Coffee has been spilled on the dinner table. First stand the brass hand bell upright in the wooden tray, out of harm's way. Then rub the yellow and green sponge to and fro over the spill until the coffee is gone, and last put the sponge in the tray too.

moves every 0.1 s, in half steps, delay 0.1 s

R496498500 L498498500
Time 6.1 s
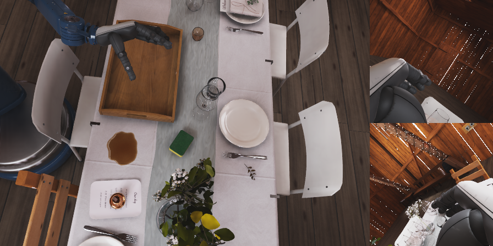C569 R406689232598518513514498401136t521485675i530648677m506649678r482650673l460647646e261748292 L491702381571525434430528434136t521515675i530352677m506351678r482350673l460353646e360733482

R496492500 L496492500
R498478500e502482498 L496478500e504482498
R498462500e502464500 L496460500e504464498
R496448500e502452498 L498448500e506454497
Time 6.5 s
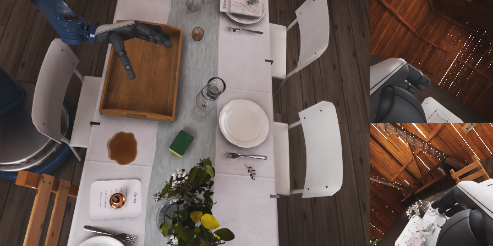C569 R406687232598518513514498401136t521485675i530648677m506649678r482650673l460647646e261747292 L492700381571525434430528434136t521515675i530352677m506351678r482350673l460353646e361732483

R496446500e504454496 L496446500e508456499
R498448500e504456496 L496448500e506458499
R498460500e500458500 L498458500e500460498
R496476500e494466505 L498476500e496468496
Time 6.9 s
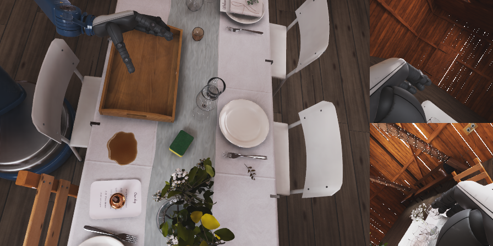C569 R406676232598518513514498401136t521485675i530648677m506649678r482650673l460647646e262737291 L491689381571525434430528434136t521515675i530352677m506351678r482350673l460353646e361722483

hold
hold
R498500500
hold
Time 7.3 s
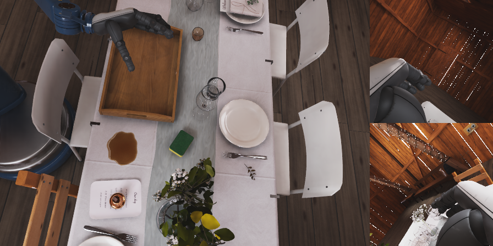C569 R406675232597518513514498401136t521485675i530648677m506649678r482650673l460647646e261733292 L491688381571525434430528434136t521515675i530352677m506351678r482350673l460353646e360718482

hold
hold
Li501500500m501500500r500515502l500503502
Li503500500m502500500r501559491l502532509
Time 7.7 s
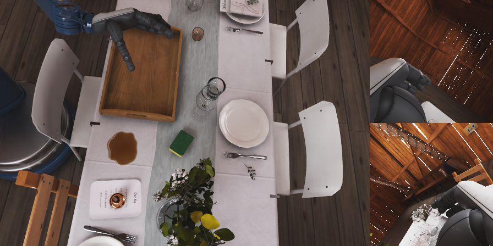C569 R406674232598518513514498401136t521485675i530648677m506649678r482650673l460647646e261733292 L491688381571525434430528434136t521515675i530352677m506351678r482350673l460353646e360718482

Lm503500500r502584458l508576494
Li503499500r503573424l511587455
Lr502534434l506556432
Lr501507463l502516449
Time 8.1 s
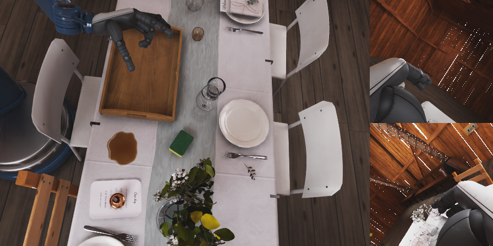C569 R406675232598518513514498401136t521485675i530648677m506649678r482650673l460647646e261733292 L491688381571525434430528434136t521516675i533351677m509351678r485442615l469441624e360718482

Lr501500490l499498477
Li500501500r501500496l501499494
L493506489t500496501i500504501m500504500l501500496
L487518469500500504500t500493502i500506501m500507500
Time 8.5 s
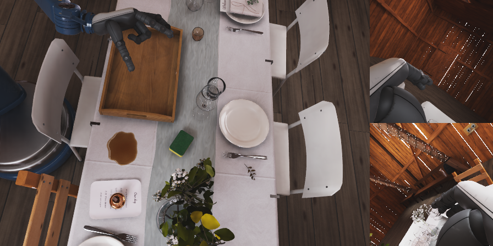C569 R406674232598518513514498401136t521485675i530648677m506649678r482650673l460647646e261733292 L491688381571525434430528434136t521516675i534355678m509351678r486443594l469445586e360718482

L479534448503500508500t500490501i500506499m500510500e506528459
L474544432503500510500t500490500i500504498m500511500e507532447
L471552422503500510500t500489500m500511500e502536436
L469552418503500512500t500490500i500504499m500511500e500538430
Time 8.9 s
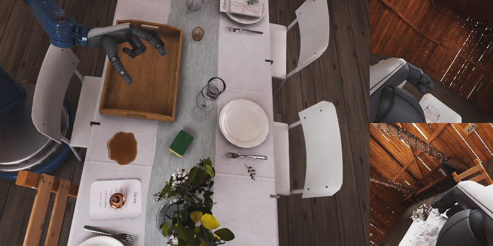C569 R406675232598518513514498401136t521485675i530648677m506649678r482650673l460647646e261733292 L487696369570529435429525434118t522503677i533365678m509363678r486443593l470445585e360723474

L468554417501500512500t500490500i500507500m500511500e498536428
L468556416501502512500t500489500i500510500m500511500e496532428
L468556416503502512500t500489500i500511500m500511500e504526435
L468556416503502514500t500490500i500511500m500505500e532518453
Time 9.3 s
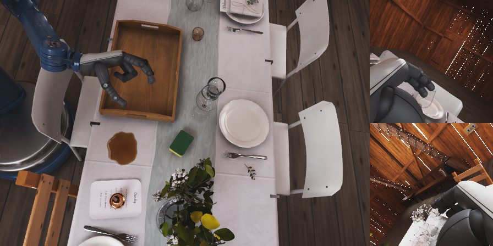C569 R406675232598518513514498401136t521485675i530648677m506649678r482650673l460647646e261733292 L481709352568536436428520434094t522491677i533373678m509377678r486443593l470445585e358731459

L470556416503502514500t500497500i500505500m500505500e534516451
L470556416503502514500t500498500i500505500m500504500e540514454
L470556416503502514500i500501500m500502500e540512450
L471554418503502512500t500490499i500505500m500504499r500499498l501499498e533512445
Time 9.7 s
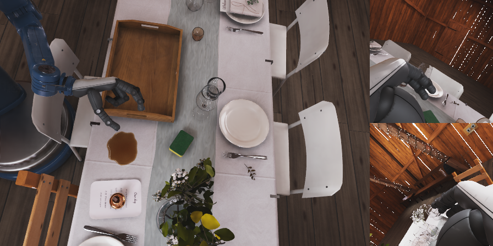C569 R406675232598518513514498401136t521485675i530648677m506649678r482650673l460647646e261733292 L474721334565543437426515434081t522485677i533382678m509384678r486443593l470445585e363735447

L471556418503502514500t500499500i500502500m500501500r500500501l501500500e541510446
L470556416503502514500t500496500i500503500m500503500r499500500e545508444
L470556416503500514500t500503500i501500500m500499500r500500501l500500501e553504445
L471556418503500514500e545504438
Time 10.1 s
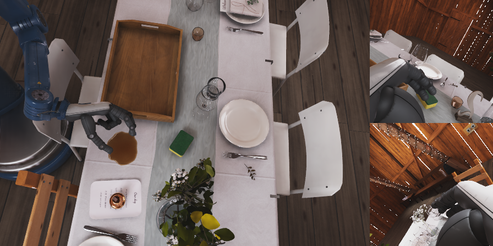C569 R406674232598518513514498401136t521485675i530648677m506649678r482650673l460647646e261733292 L468734316561550438425510434074t522480677i533385678m509386678r486443593l470445585e370737436

L471554418503502514500e549502439
L470556416503502514500e557498439
L473552422503502514500e555494439
L475548428503502512500e551492441
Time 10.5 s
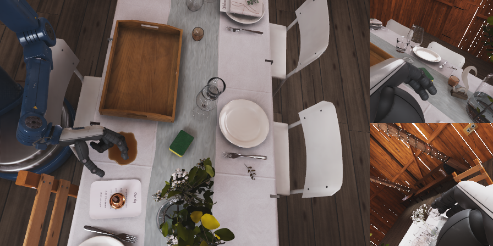C569 R406674232598518513514498401136t521485675i530648677m506649678r482650673l460647646e261733292 L462747298557556440425505434076t522482676i534385678m509385677r486443593l470444585e380738423

L479540442503502512500e538492448
L484530455503502510500e518496456
L490518473
L493506491
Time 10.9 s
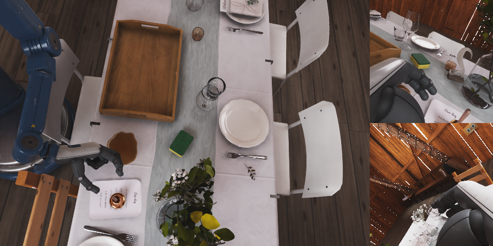C569 R406675232598518513514498401136t521485675i530648677m506649678r482650673l460647646e261733292 L458755286553560440425501434076t522482676i534385678m509385677r486443593l470444585e387736412

hold
hold
L500498502
hold
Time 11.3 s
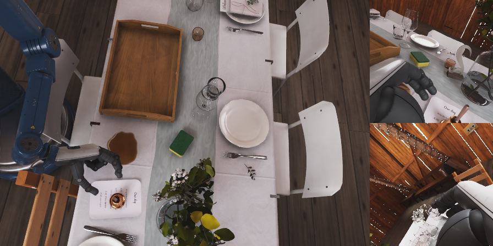C569 R406674232598518513514498401136t521485675i530648677m506649678r482650673l460647646e261733292 L457756286552561440424500434076t522482676i534385678m509385677r486443593l470444585e387736411

hold
hold
hold
L509510487t500498500i500502500m500501500
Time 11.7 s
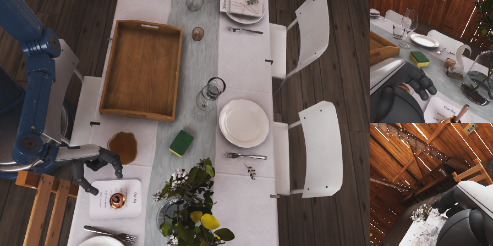C569 R406675232598518513514498401136t521485675i530648677m506649678r482650673l460647646e261733292 L457756285552561440424500435076t522482676i534385678m509385677r486443593l470444585e387736411

L518522472t500494500i500506500m500505500
L524532460t500491500i500509500m500508500
L526536455t500495500i500505500m500510500e514492451
L524534460t500497500i500505500m500504500e516490452
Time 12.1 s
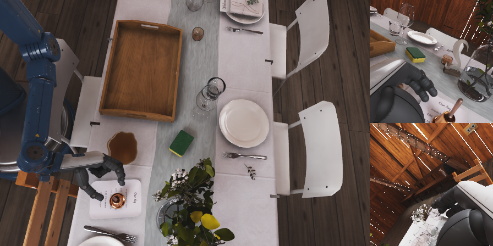C569 R406675232598518513514498401136t521485675i530648677m506649678r482650673l460647646e261733292 L460760280552561440424501435066t522477676i534390678m508389677r486443593l470444585e387736406

L519526468500500502500t500497500i500504500m500503500e513492461
L512518479
L509512485t500499500i499501500
Lt500494499i499503499m500504499r500500498l500500498
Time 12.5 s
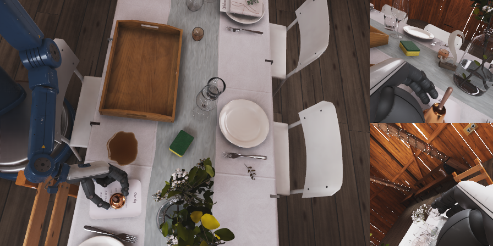C569 R406675232598518513514498401136t521485675i530648677m506649678r482650673l460647646e261733292 L465767272552561440425500434056t522472676i534396678m508395677r486443593l470444585e390735399

Lt500499500i499500500m500501500r500500501l500501500
Lt500497500i500502500r499500500l500500499
Lt500502501i501498501r500500501l500500501
Lt500500501i501501500m500500501
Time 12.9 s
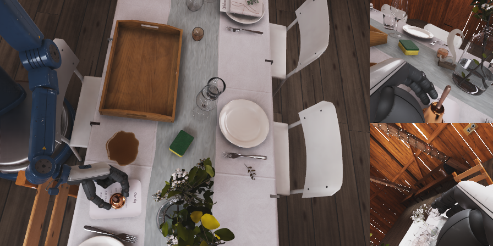C569 R406674232598518513514498401136t521485675i530648677m506649678r482650673l460647646e261733292 L465768272552561440424500434052t522470676i533397678m508397677r486443593l469445584e390734397

Lt500497500i500504500m500504501
Lt500494500i500506500
Lt500494500i500505500m500505500l501500500
Lt500495500i500505500m501506500
